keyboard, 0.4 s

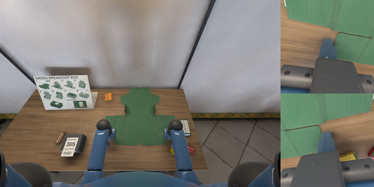R 207 861 262, 0 100 1, 100 0 1, 0. L -213 860 260, 1 100 0, 100 -1 1, 0. Base. Camera 880, 0 79 62, 100 0 0

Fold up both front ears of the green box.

R> a9 r1 s1 L> d9 r1 s1 e1
